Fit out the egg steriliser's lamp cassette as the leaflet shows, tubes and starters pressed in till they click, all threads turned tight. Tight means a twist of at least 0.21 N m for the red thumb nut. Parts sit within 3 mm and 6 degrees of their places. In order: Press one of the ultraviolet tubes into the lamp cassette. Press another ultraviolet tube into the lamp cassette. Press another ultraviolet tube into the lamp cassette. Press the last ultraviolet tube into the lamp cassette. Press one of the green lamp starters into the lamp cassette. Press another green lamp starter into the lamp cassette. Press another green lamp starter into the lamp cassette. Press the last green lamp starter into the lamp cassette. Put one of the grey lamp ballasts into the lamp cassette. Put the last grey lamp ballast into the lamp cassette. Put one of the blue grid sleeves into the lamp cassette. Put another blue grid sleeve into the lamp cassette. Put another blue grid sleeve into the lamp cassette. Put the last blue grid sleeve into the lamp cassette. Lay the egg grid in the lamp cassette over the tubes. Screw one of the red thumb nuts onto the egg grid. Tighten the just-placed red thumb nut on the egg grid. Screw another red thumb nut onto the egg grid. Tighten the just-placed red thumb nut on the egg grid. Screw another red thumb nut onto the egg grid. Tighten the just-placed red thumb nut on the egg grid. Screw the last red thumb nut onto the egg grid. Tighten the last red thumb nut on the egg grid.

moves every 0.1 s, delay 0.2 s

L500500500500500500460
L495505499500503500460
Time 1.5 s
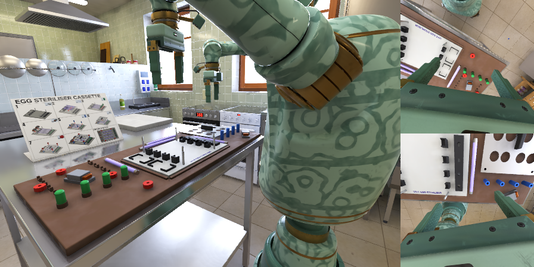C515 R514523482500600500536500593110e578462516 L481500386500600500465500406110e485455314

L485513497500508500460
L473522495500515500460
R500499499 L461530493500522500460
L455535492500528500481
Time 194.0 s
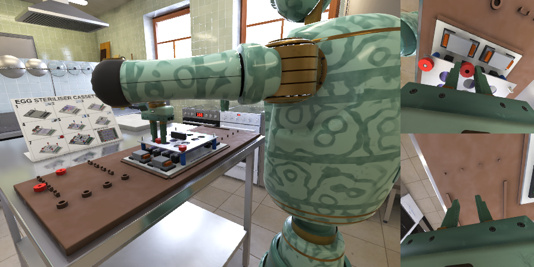C515 R534542528500600501440500420034e607484518 L464552421499600500408499540029e462498350

L537497521501449500500
L537497521501449500500e509483527
L538497521501449499500
L538498522501449499500
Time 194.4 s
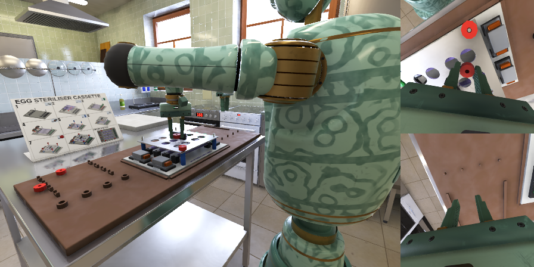C515 R534542529500600501440500420034e607484518 L481551432499600500408499460029e465488365

L540498523500449500500
L542498524500450500500
L543498525501451500500
L542499524501454500500
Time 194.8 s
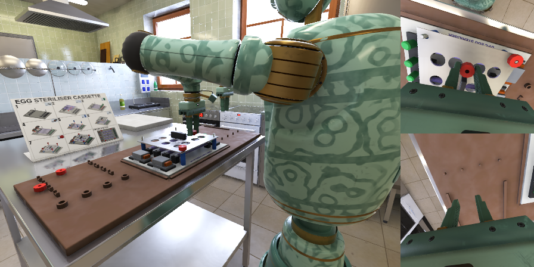C515 R534542528500600501440500420034e607484518 L497550443499600499459499409029e472479380

L535499520501464500500
L526499515501475500500
L514499508501486499500
hold
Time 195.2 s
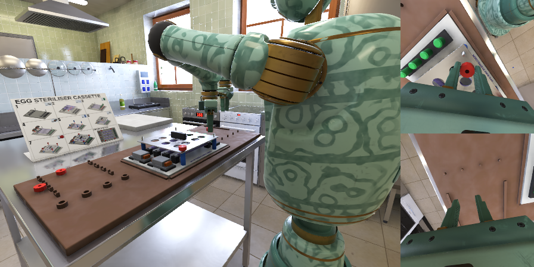C515 R535542529500600500440500420034e607484518 L511550452499600500512500401029e481473390

hold
L500500499
L501501499
L501505499
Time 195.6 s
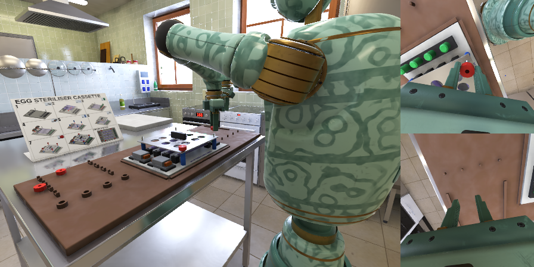C515 R534542528500600501440500420034e607484518 L514550454500600500524500403029e484472393

L501509499
L500510500
L500510500
L500509499
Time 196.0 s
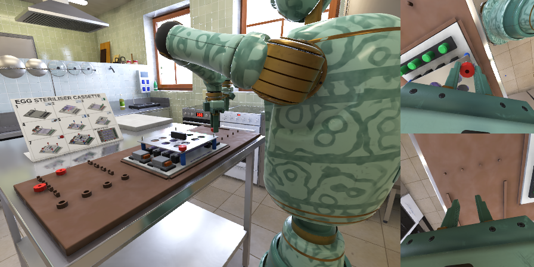C515 R534542528500600500440500420034e607484518 L514552454500600500524500403029e484473393

L501509499
hold
hold
hold
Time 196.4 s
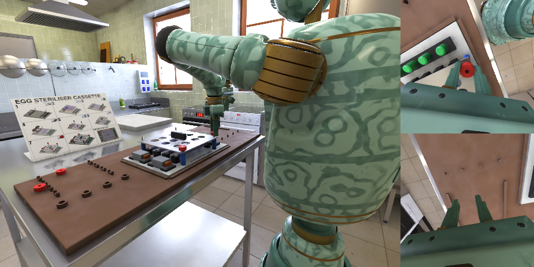C515 R534542529500600500440500420034e607484518 L514556454500600500524500403029e483476394

L501500499500524500500
L501500499500548500500
L501500499500559500500e490525497
L501500498500561500500
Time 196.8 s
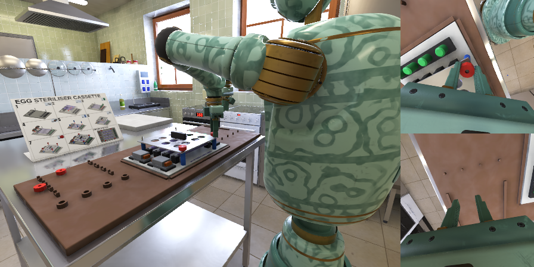C515 R534542529500600500440500420034e607484518 L514556454499600500512500401029e483477394

L501500498500561500500
L501500498499561500500
L501500498499561500500
L501500498500560500500
